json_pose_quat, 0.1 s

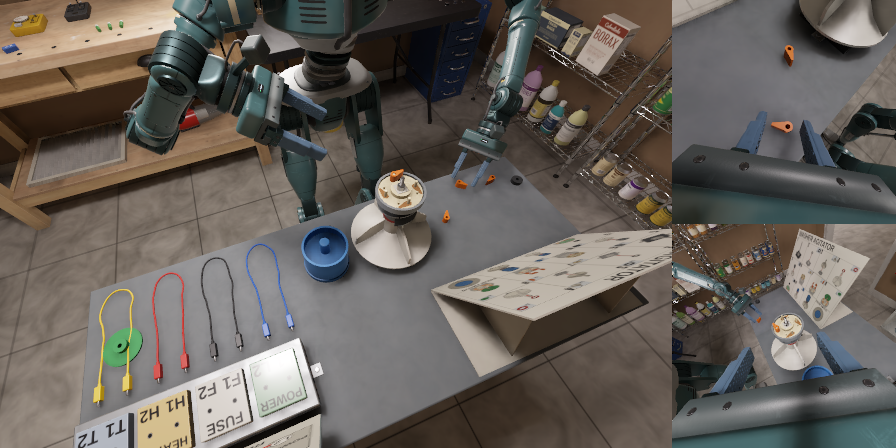R 408 -151 352, 27 78 -56, 94 -33 0, 88. L 376 266 34, 36 -54 -76, -82 -57 1, 47. Base. Camera 792 -253 676, -53 17 -83, 35 94 -3
{"right": {"position": [0.408, -0.151, 0.352], "rotation": [0.271, -0.721, -0.511, -0.381], "gripper": 0.088}, "left": {"position": [0.376, 0.266, 0.034], "rotation": [0.164, 0.832, -0.435, 0.304], "gripper": 0.047}, "base": [0.000, 0.000, 0.000]}

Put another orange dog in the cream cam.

{"right": {"position": [0.407, -0.151, 0.352]}, "left": {"position": [0.378, 0.262, 0.027], "rotation": [0.163, 0.832, -0.434, 0.304]}}
